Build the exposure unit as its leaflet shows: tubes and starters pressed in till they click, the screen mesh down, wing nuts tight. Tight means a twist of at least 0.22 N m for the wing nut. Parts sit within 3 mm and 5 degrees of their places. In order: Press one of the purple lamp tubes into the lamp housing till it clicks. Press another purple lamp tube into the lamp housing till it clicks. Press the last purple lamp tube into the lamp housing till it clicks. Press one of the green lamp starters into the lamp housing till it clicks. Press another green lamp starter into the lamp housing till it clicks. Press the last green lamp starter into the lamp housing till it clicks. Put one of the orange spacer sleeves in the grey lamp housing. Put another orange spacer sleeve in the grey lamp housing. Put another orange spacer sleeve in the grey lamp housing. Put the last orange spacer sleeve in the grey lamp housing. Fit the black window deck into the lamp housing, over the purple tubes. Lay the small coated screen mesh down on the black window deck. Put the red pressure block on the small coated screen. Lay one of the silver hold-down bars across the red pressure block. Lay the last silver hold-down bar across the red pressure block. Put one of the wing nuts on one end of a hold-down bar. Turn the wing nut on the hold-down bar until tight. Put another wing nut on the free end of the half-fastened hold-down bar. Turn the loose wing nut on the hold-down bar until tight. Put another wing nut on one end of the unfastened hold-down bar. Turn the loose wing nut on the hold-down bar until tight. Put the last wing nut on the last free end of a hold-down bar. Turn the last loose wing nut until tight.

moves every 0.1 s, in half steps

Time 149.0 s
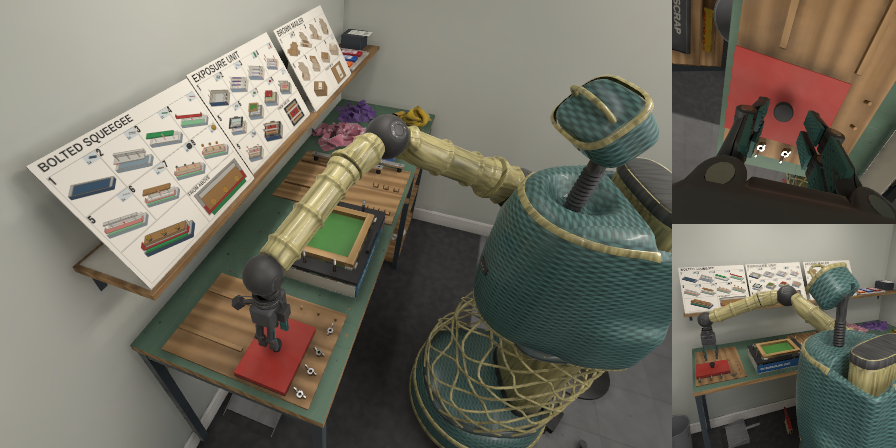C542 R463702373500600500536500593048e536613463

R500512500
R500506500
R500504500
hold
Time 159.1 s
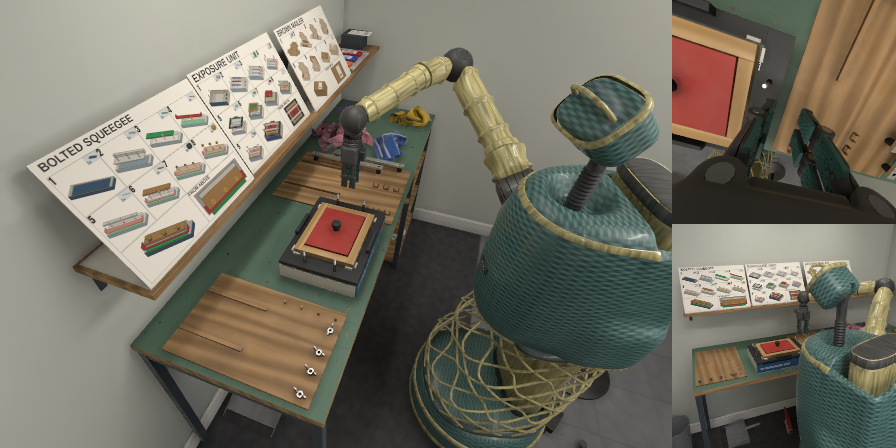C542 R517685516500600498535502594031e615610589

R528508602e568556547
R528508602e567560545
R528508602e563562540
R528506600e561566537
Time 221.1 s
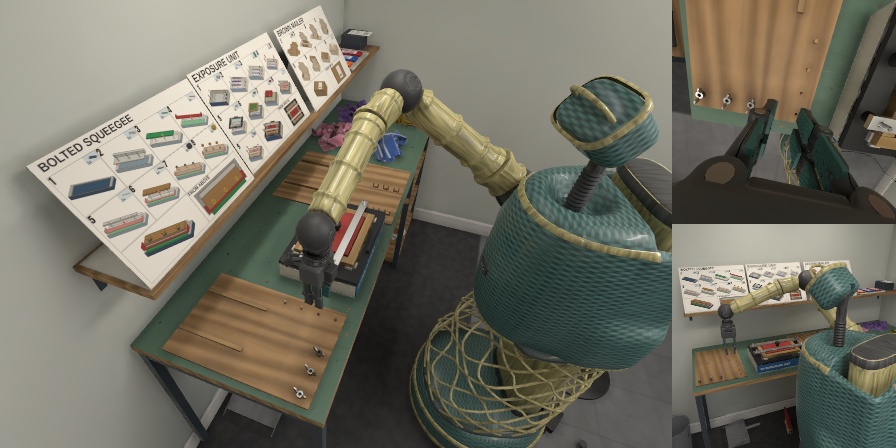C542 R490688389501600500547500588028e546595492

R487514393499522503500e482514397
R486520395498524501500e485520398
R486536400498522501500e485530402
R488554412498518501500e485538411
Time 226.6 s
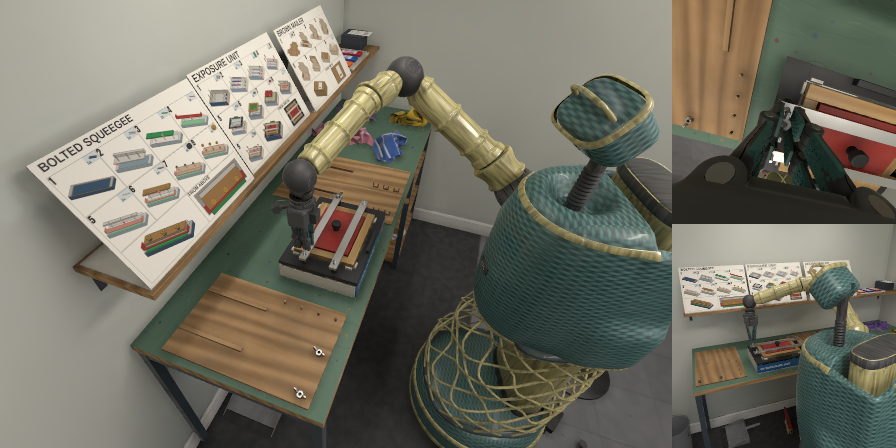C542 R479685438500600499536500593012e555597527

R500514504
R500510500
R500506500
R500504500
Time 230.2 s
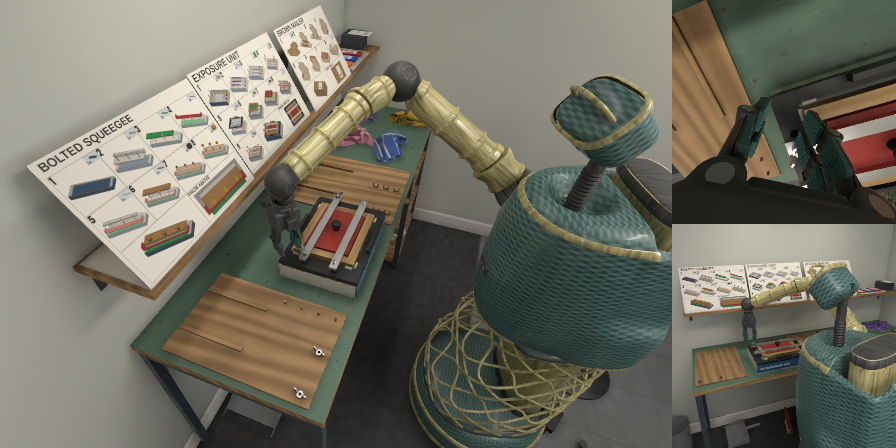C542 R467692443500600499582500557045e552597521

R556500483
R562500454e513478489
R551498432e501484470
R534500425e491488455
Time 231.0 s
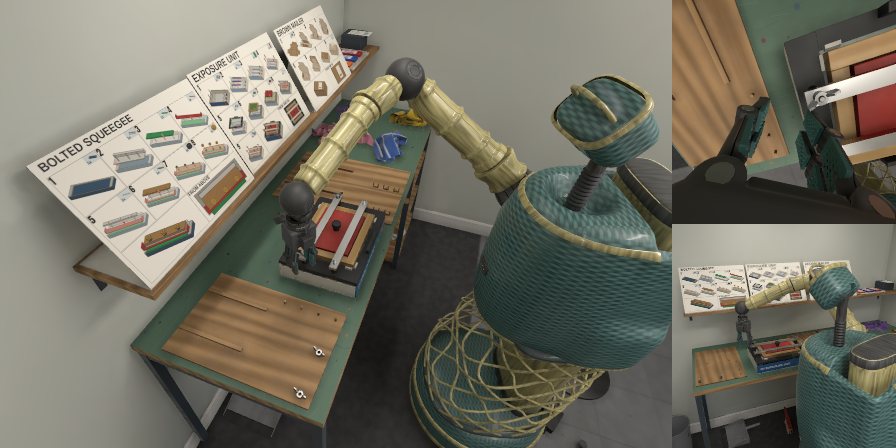C542 R478691425500600500582500557046e551593510

R441502547e486528521
R449500568e494526537
R468500574e506514544
R492500564e513504545
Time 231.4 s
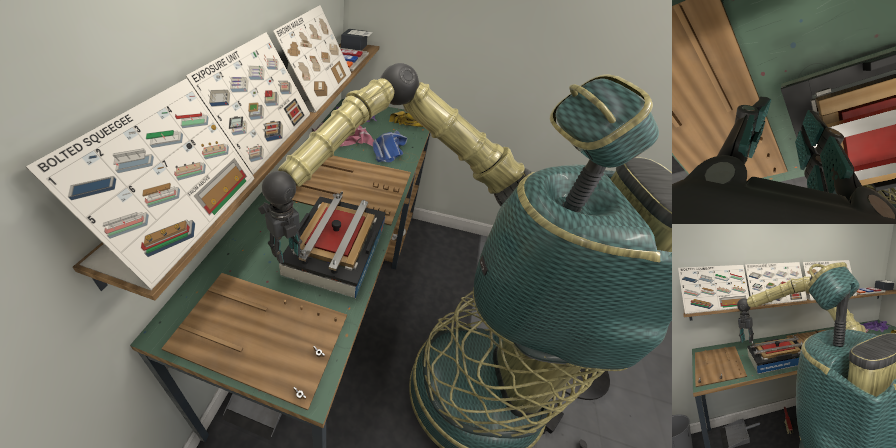C542 R466692438500600499582500557046e549598516

R521498543
R542500517
R556500483
R562500454e512478487
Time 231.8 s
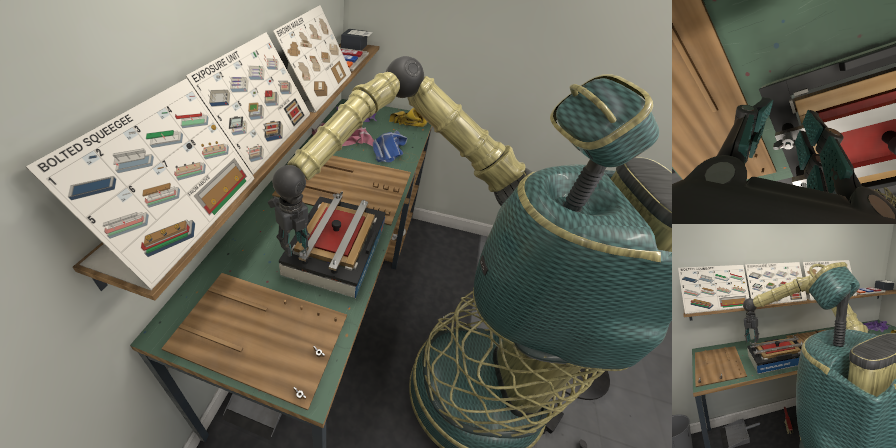C542 R472692443500600499582501557045e554595522

R551498432e501484470
R534498425e492488457
R505500435e484498454
R481500453
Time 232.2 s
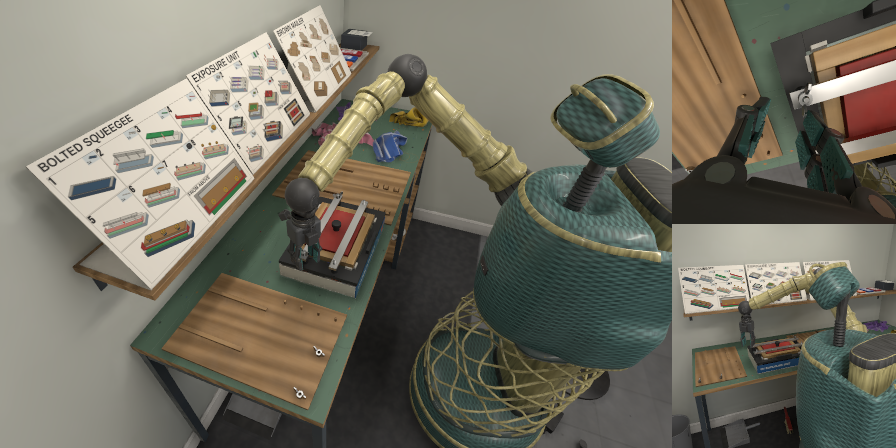C542 R480692428500600500582500557046e553592513

R459502485
R443502515
R441500547e486528521
R449500568e494526537
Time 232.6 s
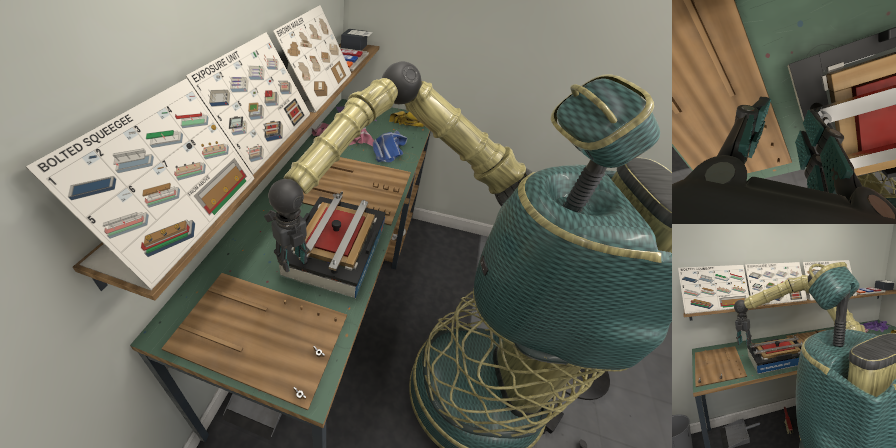C542 R471692428500600500582500557046e549597512

R468502574e504516545
R492500564e513504545
R523498542
R547498519
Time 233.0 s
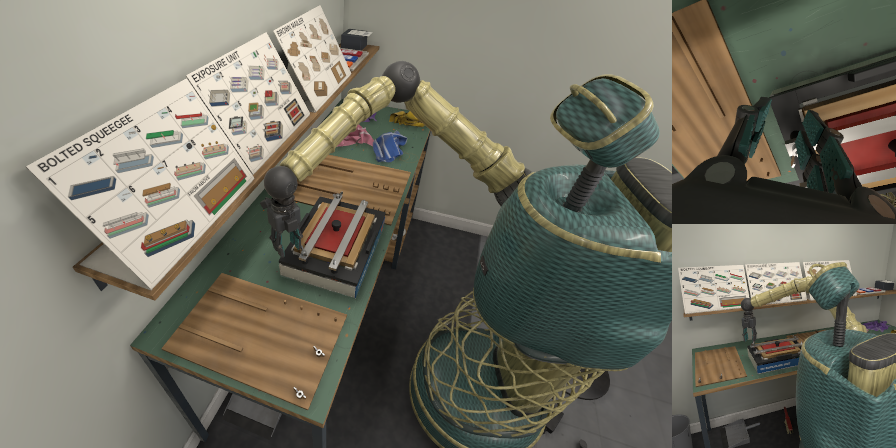C542 R467692443500600499582500557045e552598521

R561498488e524476513
R564500463502492499500e513482500
R540500469502452499500e500504509
R513498487499412498500e488532526
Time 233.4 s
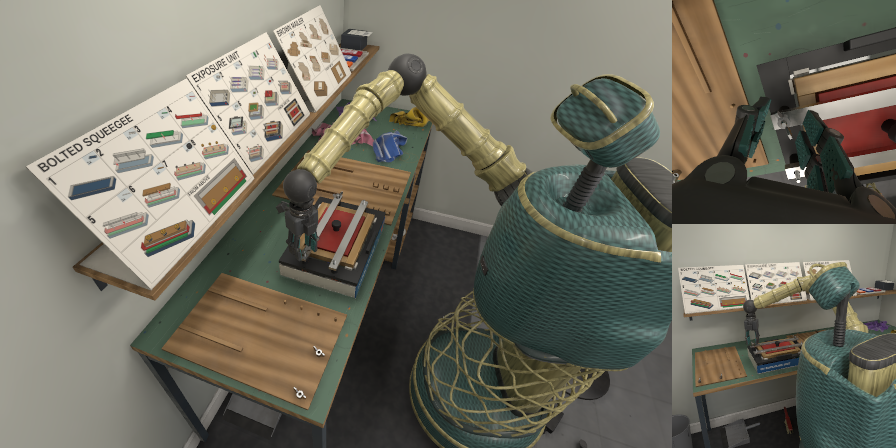C542 R479692439499600500572500569046e555595523

R500500500499394498500e481546534
R498502501500400500500
R501500497500438500500e490526516
hold
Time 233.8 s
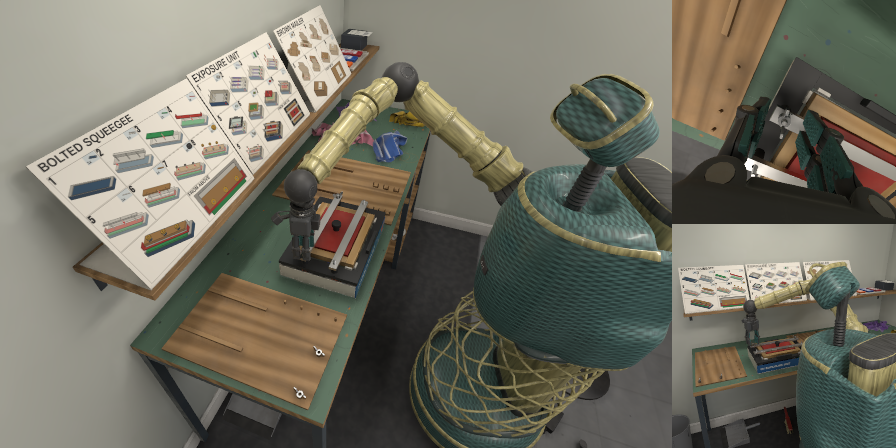C542 R479692439500600500514500599046e552603529

hold
R498500501500500500460
R499498498500500500460
R502498499500500500460
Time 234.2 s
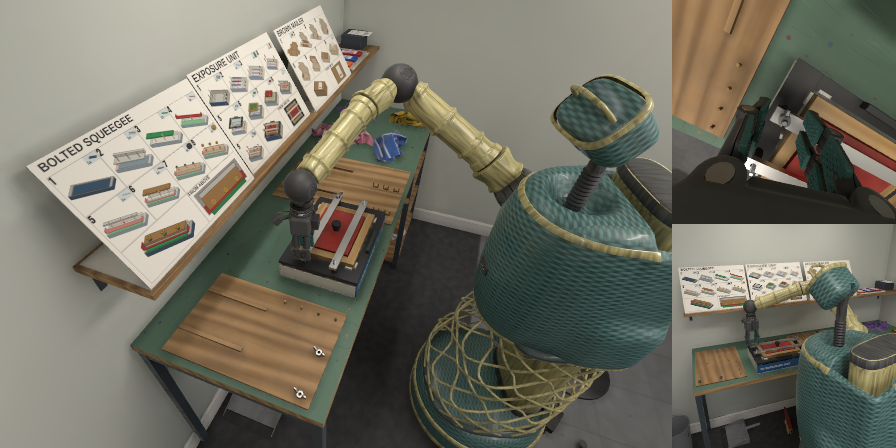C542 R479692439500600500512500599046e552603529

R502500499
hold
hold
R500500500500500500462
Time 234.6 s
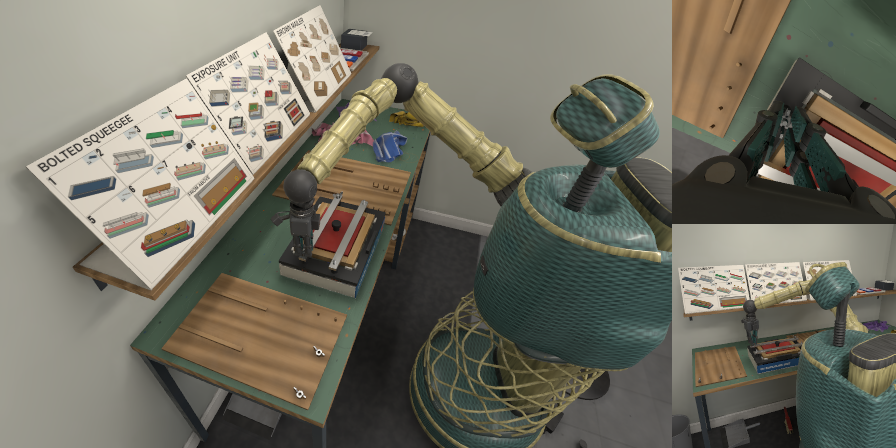C542 R479692439500600500512500599004e552603529

hold
hold
hold
R499498498500506500500
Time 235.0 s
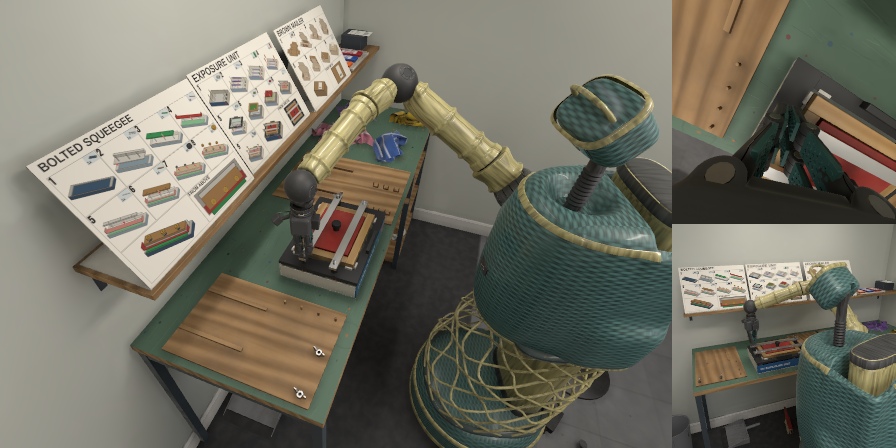C542 R479692439500600500513500599003e552603529

R499498498500532500500
R499498498500560500500e508478485
R499498498500572500500
R499498498500574500500e512470479
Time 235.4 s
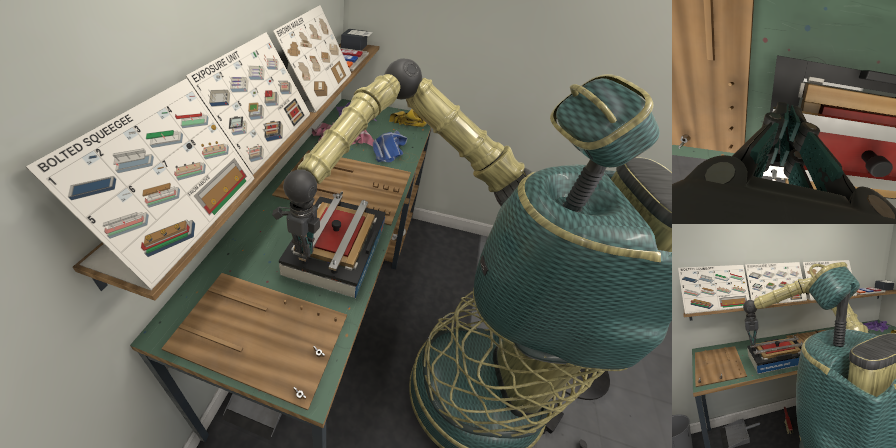C542 R479692439500600500554500584003e553598526

R499498498500574500500
R500498500500572500500e511472477
R500498500500562500500
R500498500500548500500
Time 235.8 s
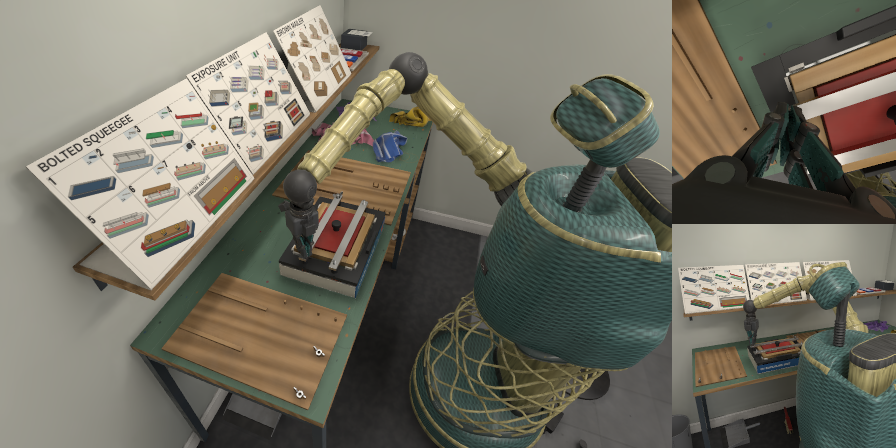C542 R479692439500600500587500550003e556593521

R500498500500534500500
R500498500500524500500
hold
hold
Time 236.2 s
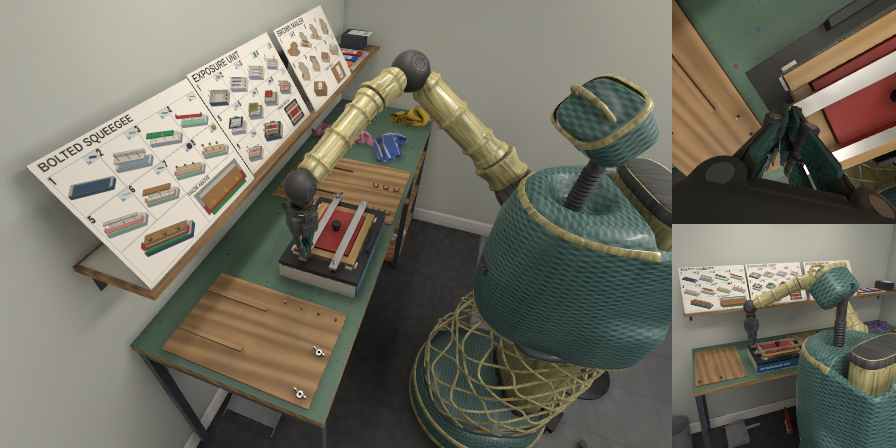C542 R479692439500600500592500539003e557590519

R500498500500506500519
hold
hold
hold
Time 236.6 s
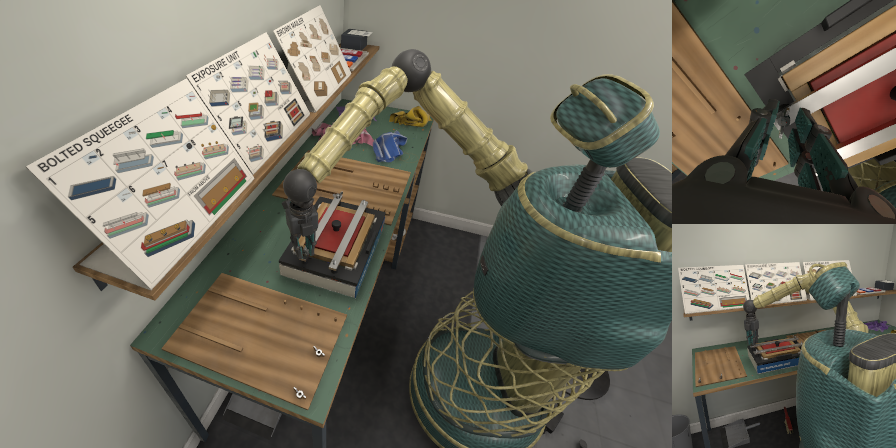C542 R479692439500600500593500537025e557590519

R501496497e499504503
R501480497e504498504
R500462496e510490502
R501452475500496500500e506486486
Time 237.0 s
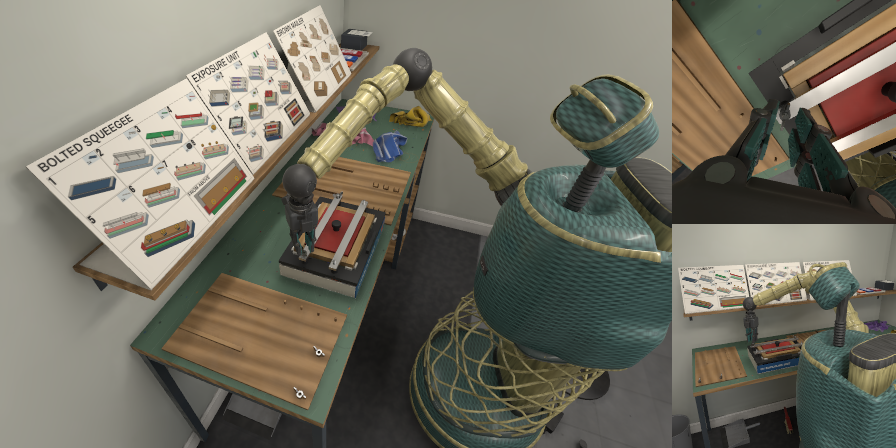C542 R479686438500600500593500537025e558589519

R502458450500490500503e497488468
R500488424500486500500e481500449
R501520408500484500500e466512436
R502534401500484500500e463520429
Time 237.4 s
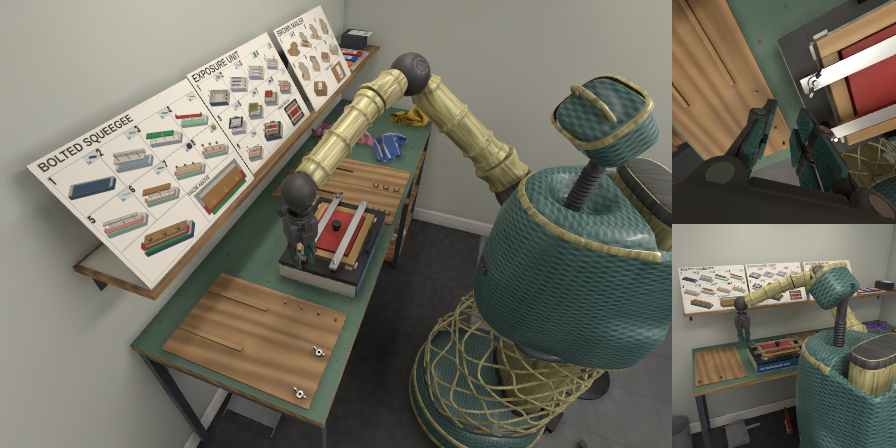C542 R479686421500600500588500547028e554589509

R503534403500484500500e464522428
R503534403500484500500e466526427
R501534403500482500500e468526427
R503534403498482501500e471528427
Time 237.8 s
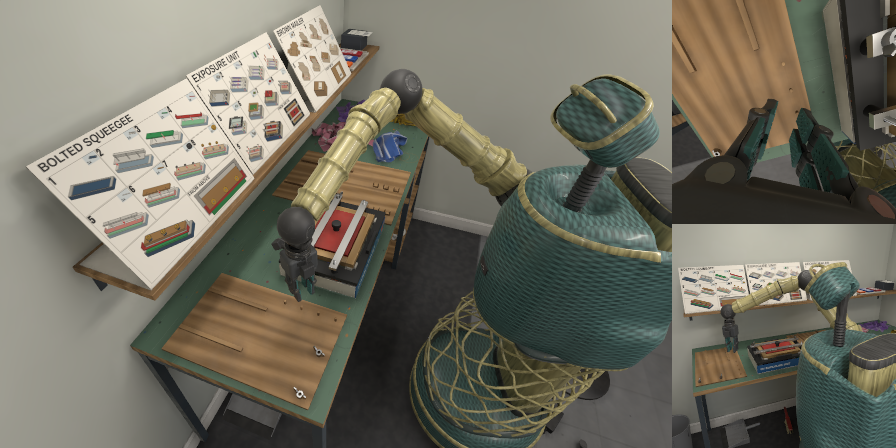C542 R480693399501600500581499558028e546594492

R503532403499484503500e472532427
R503532403499484503500e475534423
R502534401498482501500e477536422
R501534403500482500500e479540421
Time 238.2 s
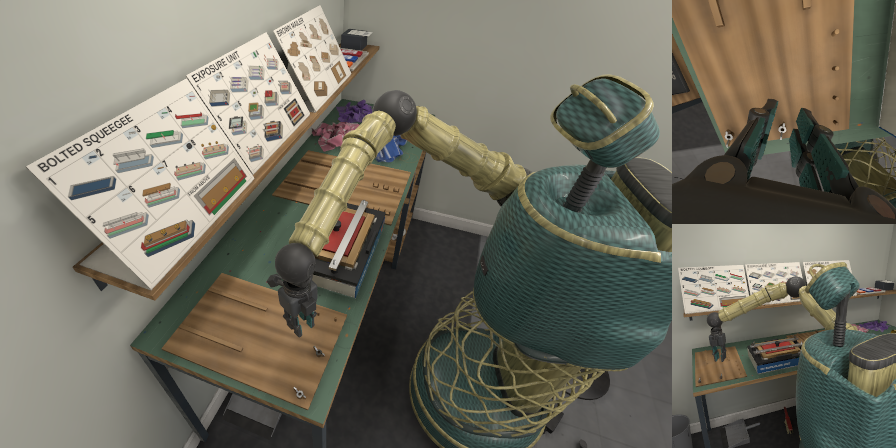C542 R480701377500600500573499568028e541602475

R502534405500484500500e482542419
R503534403498484501500e487542419
R504532404498484501500e490544422
R502528419499490503500e493538432
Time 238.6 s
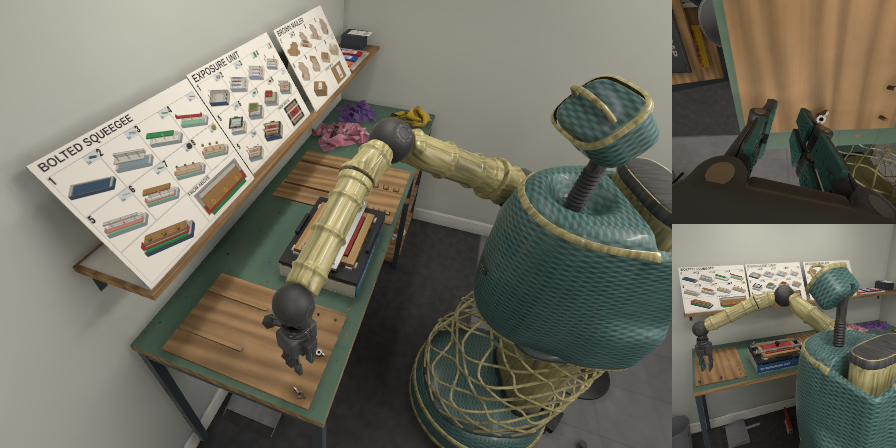C542 R480707359501600500565499576028e537612457

R501522435499494503500
R501516453
R499510467
R500506478
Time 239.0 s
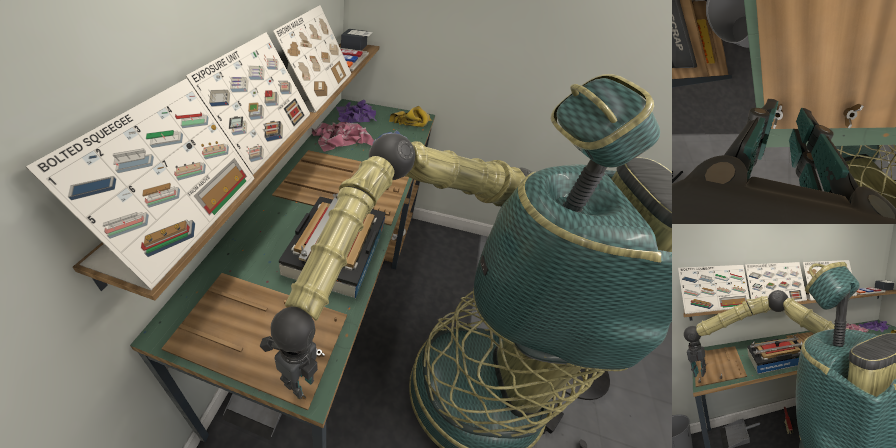C542 R480711346500600500563500578028e537617446

R502506486
R500504491
R500502496
R501500497
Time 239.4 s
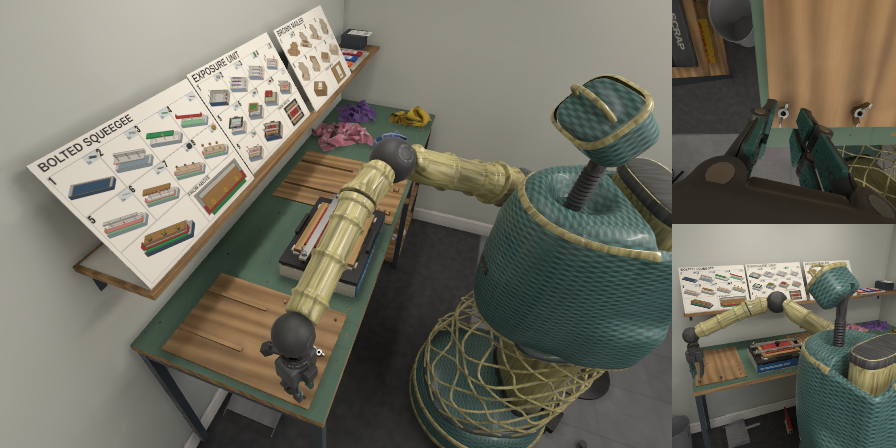C542 R480712344500600500563500578028e538618444

R501500497
hold
hold
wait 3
R501500502
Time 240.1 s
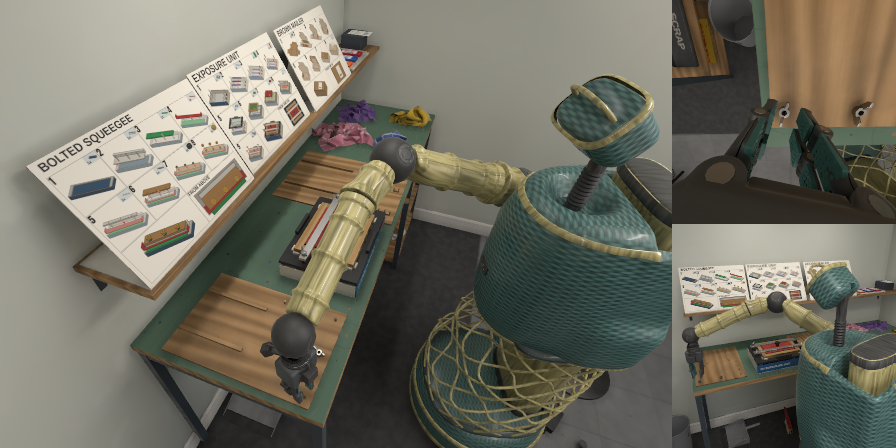C542 R480712344500600500563500578028e538618443

hold
hold
hold
R500514500
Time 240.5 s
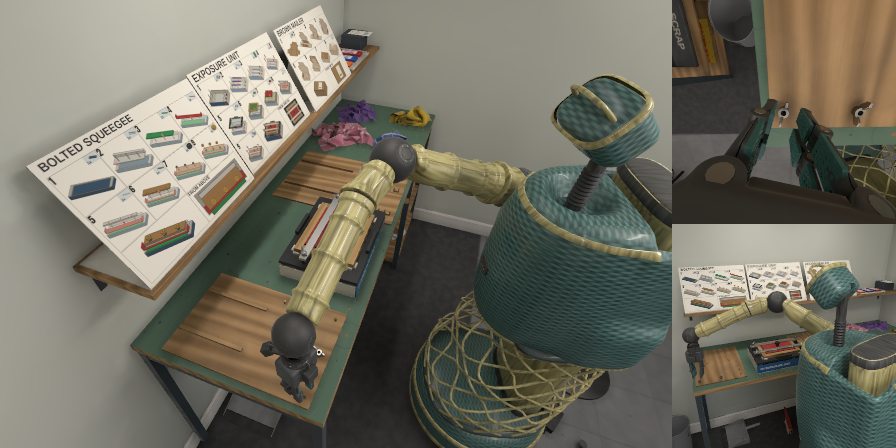C542 R481712344500600500563500578028e538618444

R500530500e492520502
R500534500
R498528501
R501520502
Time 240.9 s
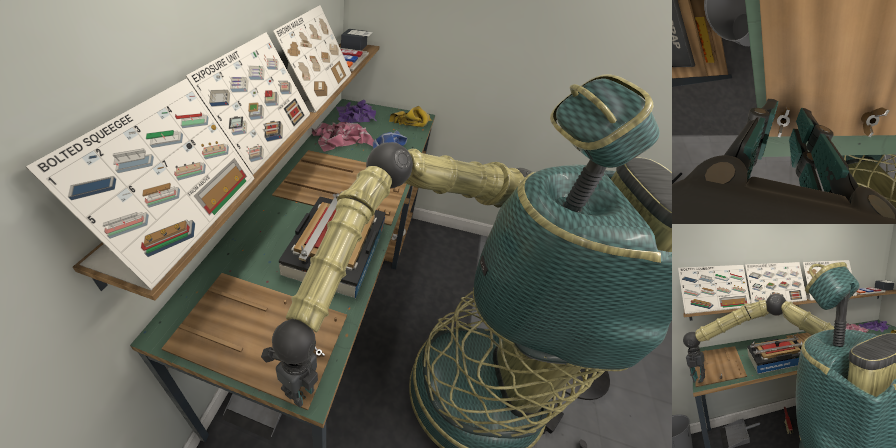C542 R480719345500600500563500578028e536622443

R501516502
R500510500
R499506498
hold
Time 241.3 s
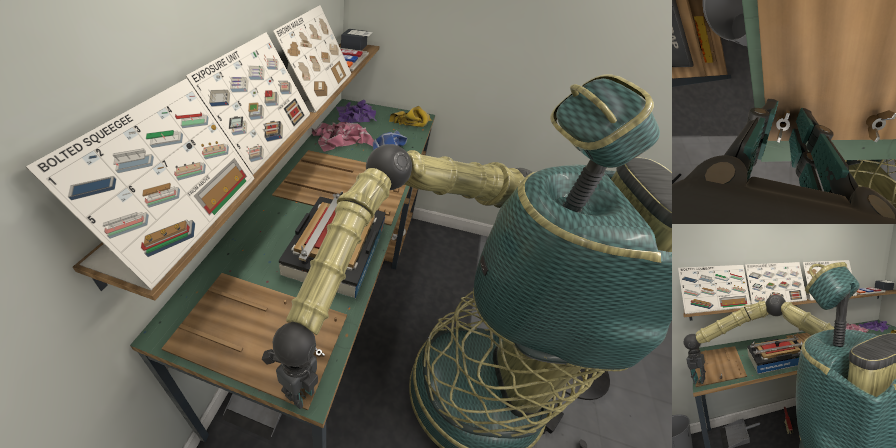C542 R480721345500600500563500578028e536623443

R500502500
R500500500500500500472
R502500499
hold
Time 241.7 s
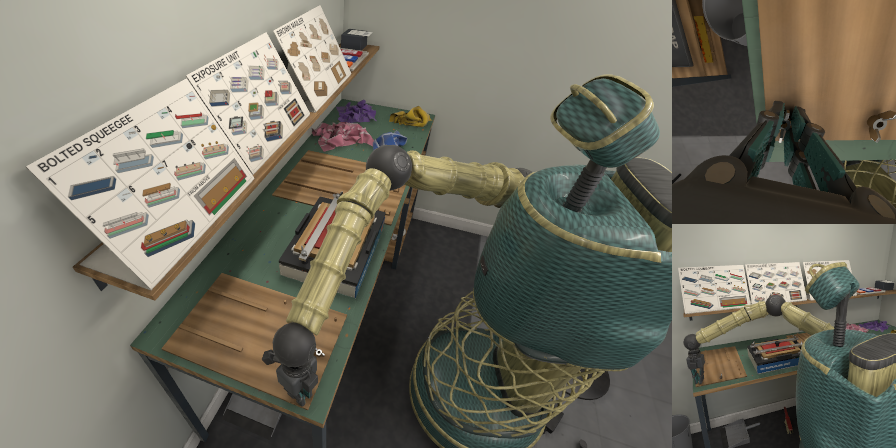C542 R480722344500600500563500578012e536623443

hold
hold
hold
R500478500
R501452502
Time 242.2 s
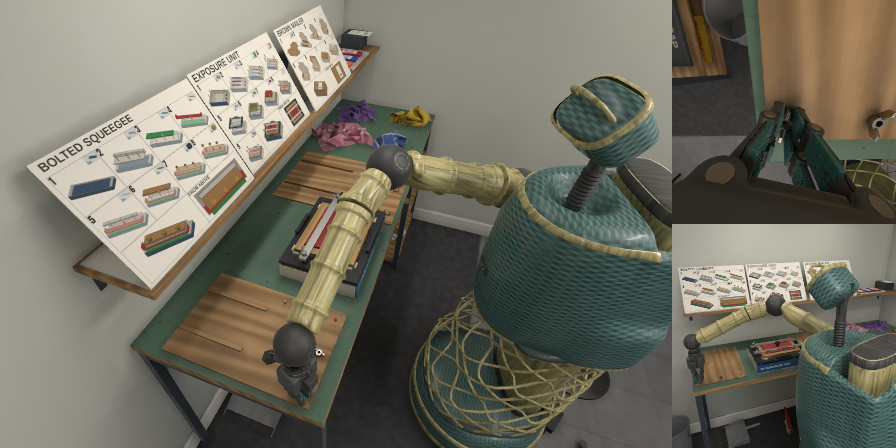C542 R480720344500600500563500578012e536622443

R503424510e510464520
R506408521e512454532
R511410544499498498500e514442551
R520422562499496498500e513440567
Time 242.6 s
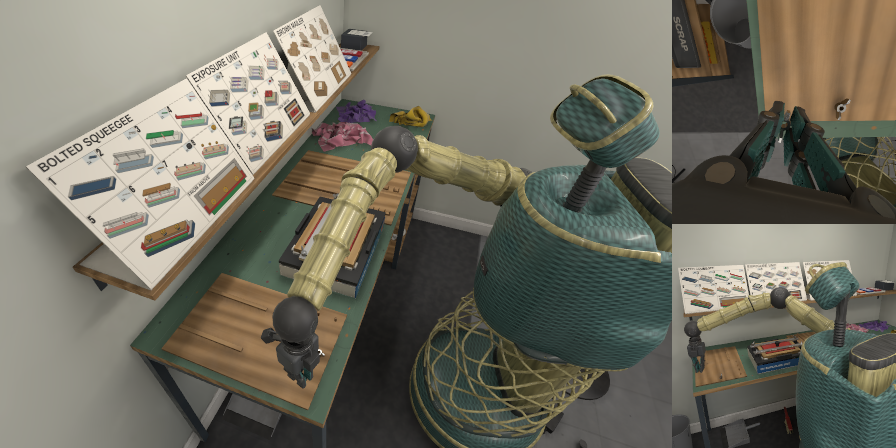C542 R482702350500600500563500578012e539611450

R524442580502496499500e512446583
R528462593502494499500
R531474598501494497500
R532478600501494497500e516462599
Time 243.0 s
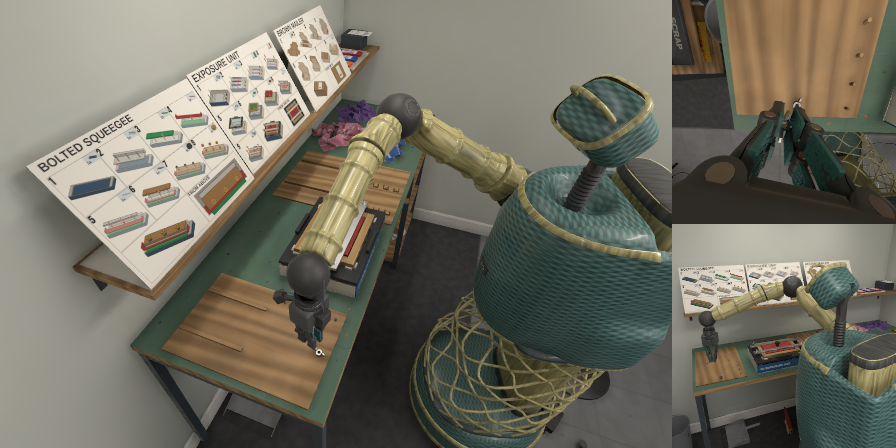C542 R488692369499600500559501580012e543599470

R532482600501494497500e517470601
R530484601501494497500e522472598
R530484601501494497500e526474597
R532482600502494499500e529476595
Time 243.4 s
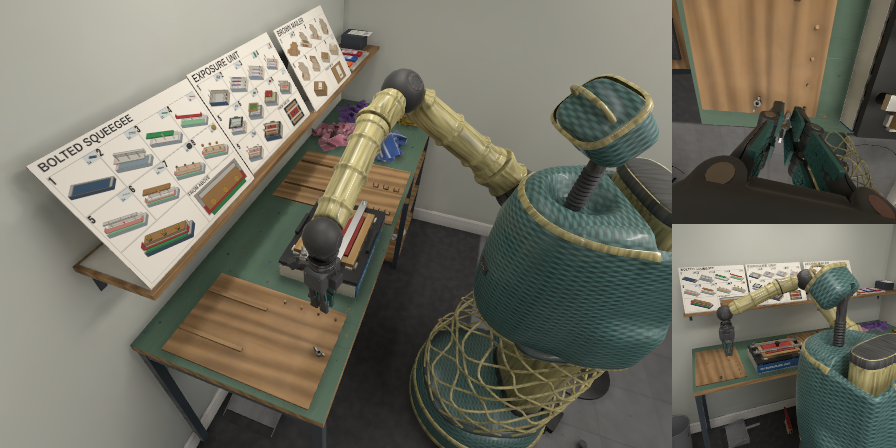C542 R495688391500600499556501583012e548592492

R532482600502494499500e534480595
R530482601501494497500e536484596
R530482601501494497500e538488595
R531482603502494499500e543490595
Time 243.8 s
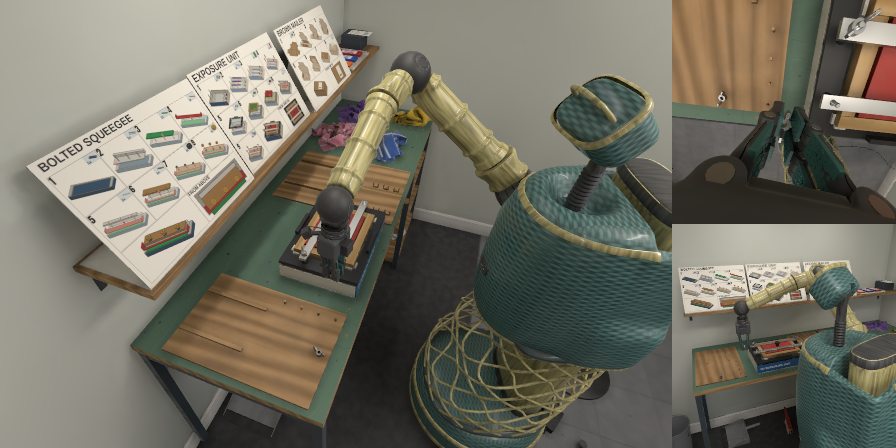C542 R502684413500600499552501586012e556588513

R533484602502496499500e545494594
R532482600502494499500e548498592
R529482599501494497500e552502590
R530484601501494497500e554506590
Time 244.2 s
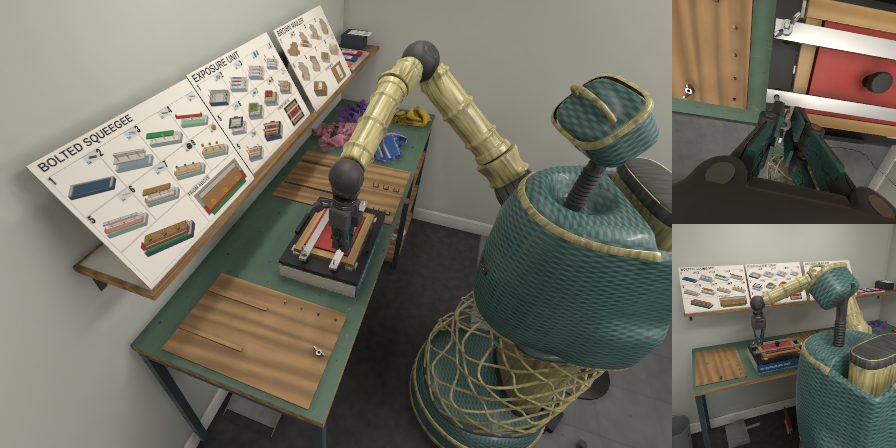C542 R509680435499600499548501588012e567588534

R530484601502494499500e558508590
R532482600502494499500e562512588
R532482600502494499500e563518587
R530484601502494499500e566522583
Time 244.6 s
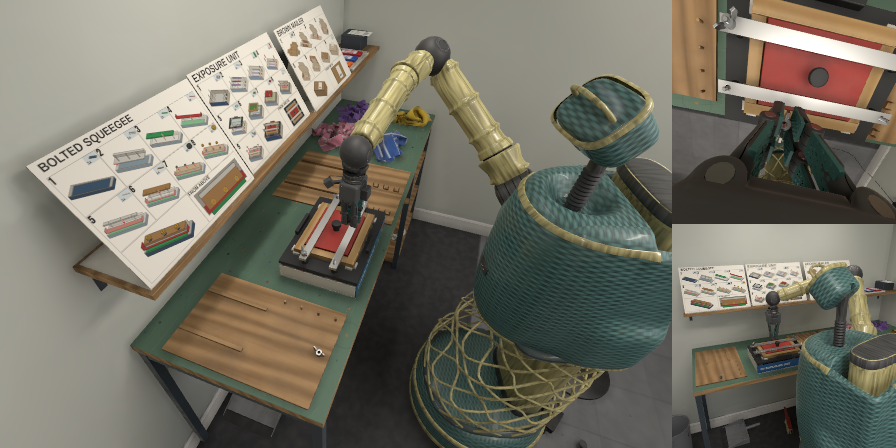C542 R516676457499600499544501590012e581590555

R530484601e569524580
R532482600501496497500e570530577
R532482600502494499500e571534574
R530488601502494499500e571540572
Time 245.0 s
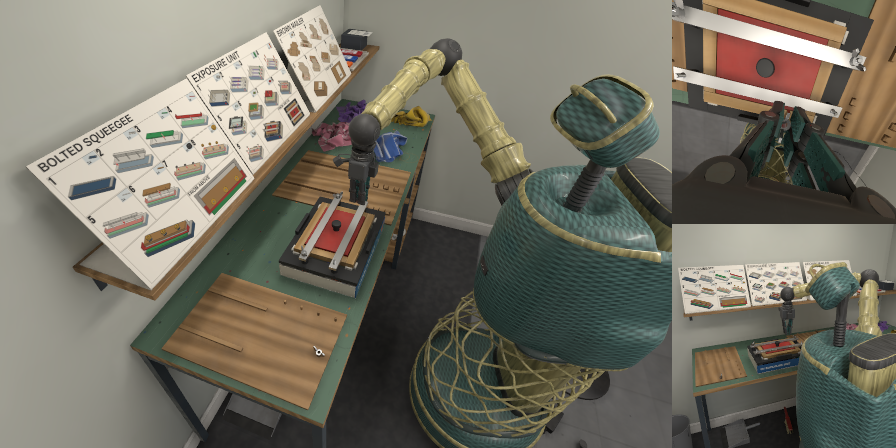C542 R523672479499600499540502592012e597597573

R529506599502494499500e567546567
R528526591504494498500e558554563
R520546568
R514558542502498499500
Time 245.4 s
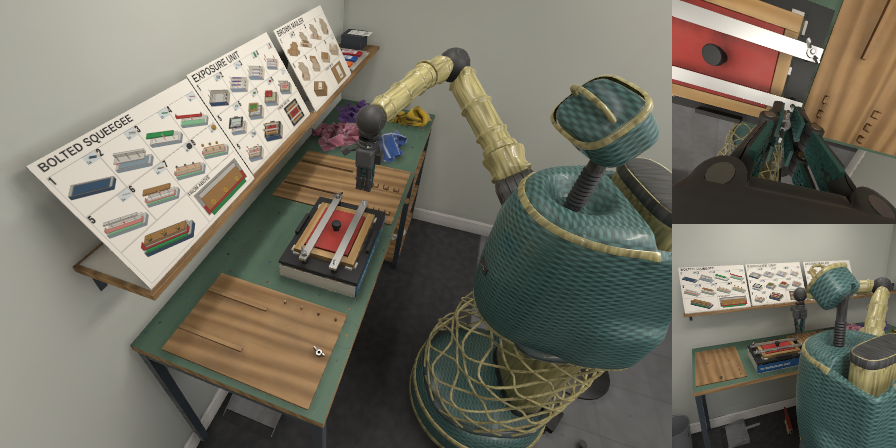C542 R528677498500600499536501593012e610608586

R507552519
R504540507
R501526502
R501516502
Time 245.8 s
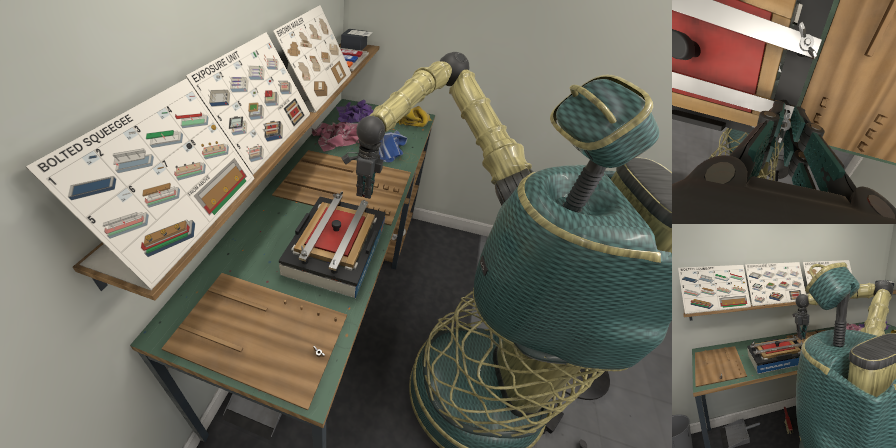C542 R529686501500600500536500593012e611612588

R500510500
R500508500
hold
R499502498
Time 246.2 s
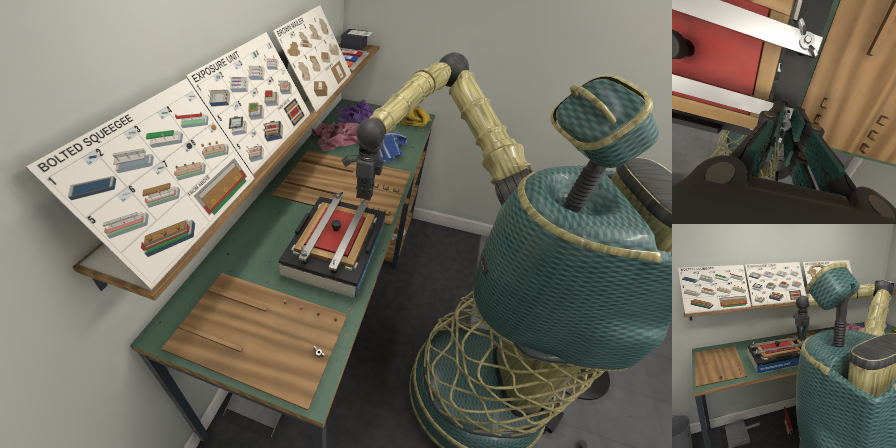C542 R529688502500600500536500593012e610613589

hold
hold
hold
R502506499e496510504
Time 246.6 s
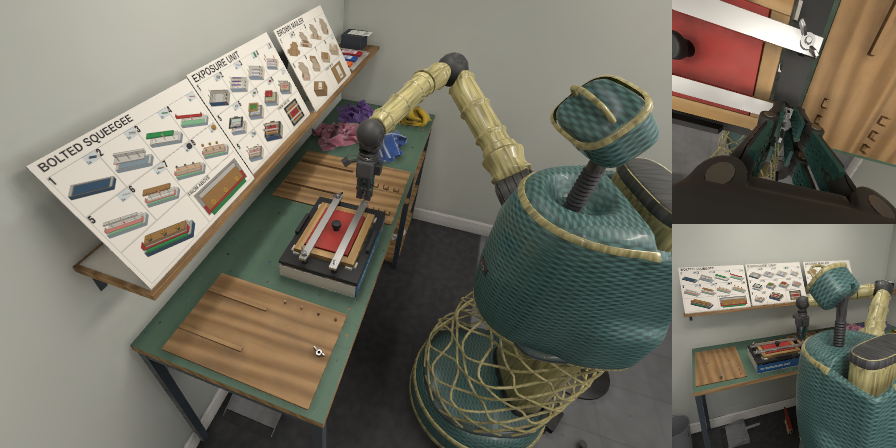C542 R529688501500600500536501593012e610613589

R504514498499500498500
R502518499
R501516497
R501516497
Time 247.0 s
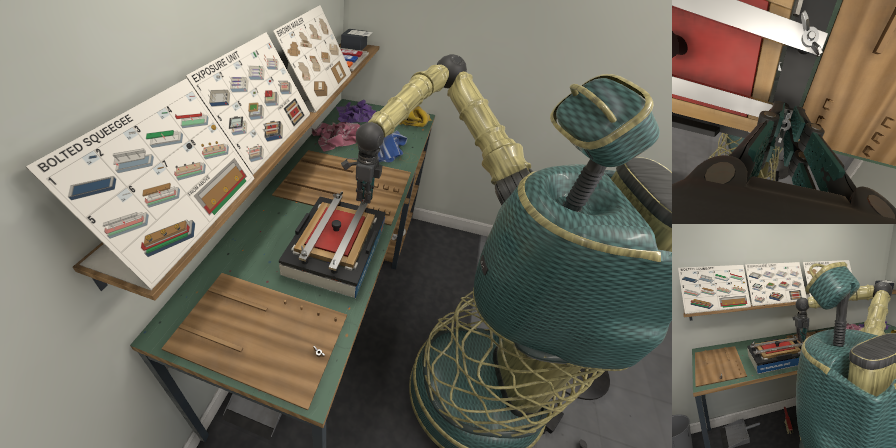C542 R530691501501600499536501593012e609614589

R502518499500504500500
R500512500500532500500
R500504500500562500500e504486494
R502502499502576499500
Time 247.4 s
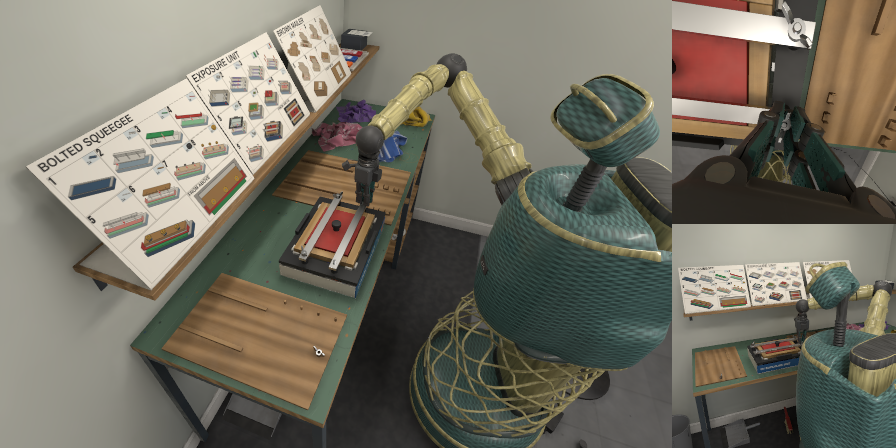C542 R530694501500600499557501582012e609613589

R502502499502574499500e503484492
R502502499500546500500
R502502499500516500500
hold
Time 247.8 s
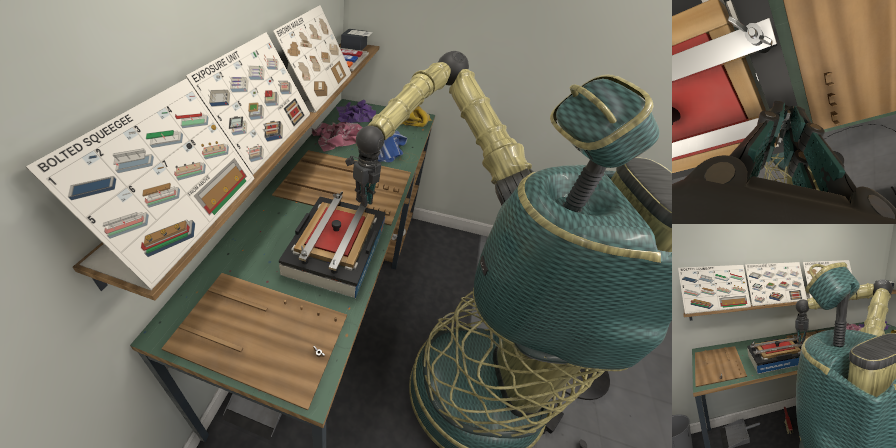C542 R530694501500600499582501557012e609611587

hold
R502502499499500498534
hold
hold
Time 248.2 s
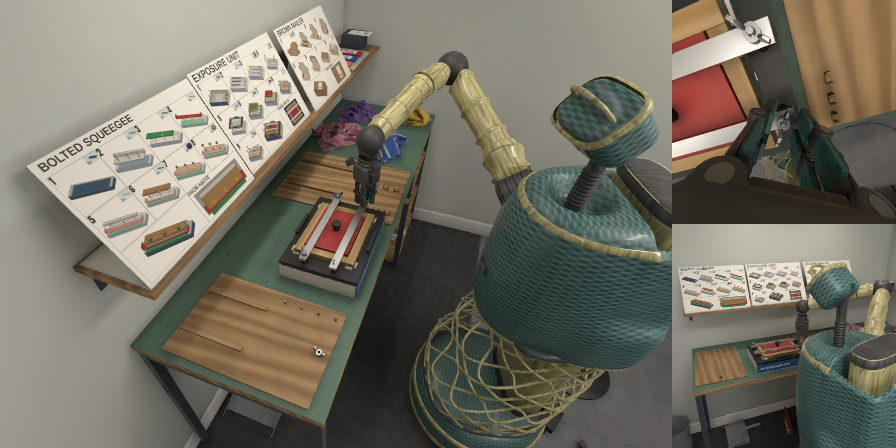C542 R530694501501600499582500557041e609611587

hold
R493494517
R483484551
R489482568
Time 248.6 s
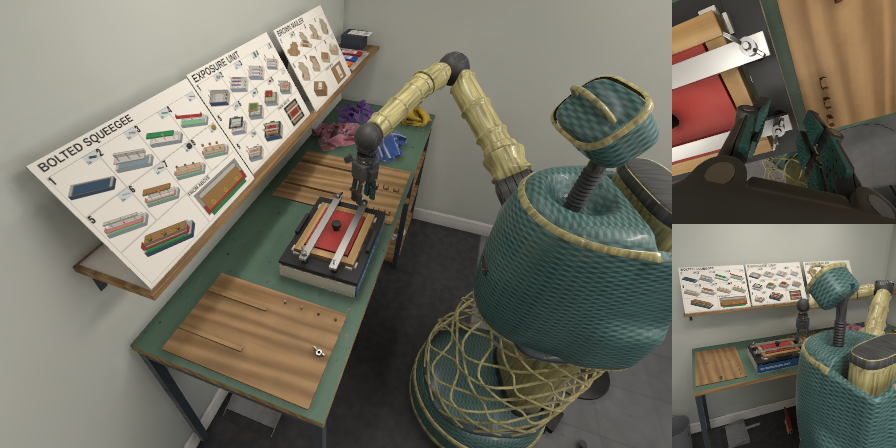C542 R528692506501600499582500557046e612612589

R512492561e546536533
R536498531e544534530
R553500498503500501500e537520520
R558498469e519502506
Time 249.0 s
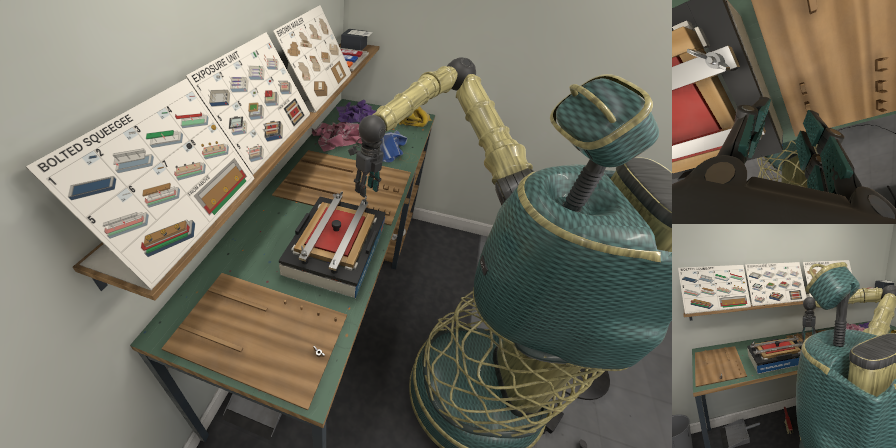C542 R534692514500600499582501557046e622619595

R556498443e501482493
R544498427e478468478
R521498425
R494500443
